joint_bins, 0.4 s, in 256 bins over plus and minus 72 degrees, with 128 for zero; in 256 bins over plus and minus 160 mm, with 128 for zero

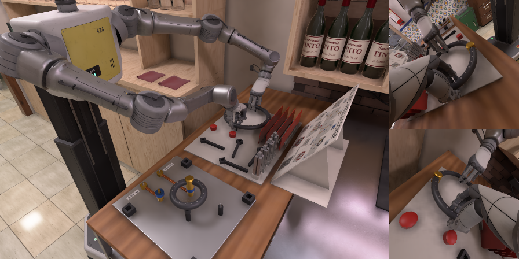R joints 67 -1 -80 67 58 -43 13, 581 283 40, 0 0 -100, 30 95 0, 27, tips 15 29 134, 25 73 135, 6 72 135, -11 43 71. L joints 64 57 -89 43 144 -77 -115, 626 489 39, 0 0 -100, 13 99 0, 26, tips 15 -30 134, 26 -72 135, 7 -72 135, -11 -44 72. Torso joints 863. Base. Camera 820 -632 676, -36 73 -58, 91 41 -5

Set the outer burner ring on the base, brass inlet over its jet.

128 128 128 128 128 128 128 56 128 130 128 128 130 128 129 129 128 128 128 128 128 128 128 128 128 128 128 41 128 125 128 128 128 128 128 130 128 128 128 128 128 128 128 128
